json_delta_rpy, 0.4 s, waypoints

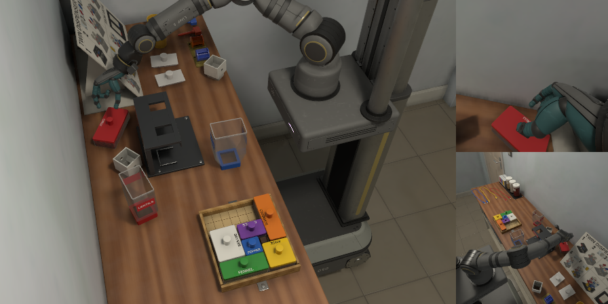R 673 -73 969, 15 42 -90, 94 -35 -1, 23, tips 13 15 104, 12 64 105, 5 36 62. Base. Camera 629 989 1962, -18 -61 -77, -96 29 -1

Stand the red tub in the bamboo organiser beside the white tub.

{"arm": {"position": {"x": 4.3, "y": -9.0, "z": -36.5}, "rotation": {"roll": -0.2, "pitch": -0.2, "yaw": -0.1}, "grip": 0.29, "thumb": {"thumb_x": 0.1, "thumb_y": -0.7, "thumb_z": 0.0}, "index": {"index_x": -0.2, "index_y": 0.1, "index_z": 0.0}, "middle": {"middle_x": -0.3, "middle_y": 0.1, "middle_z": 0.3}}, "base": {"forward": 0.1, "left": -0.1, "turn_left": 0.0}}
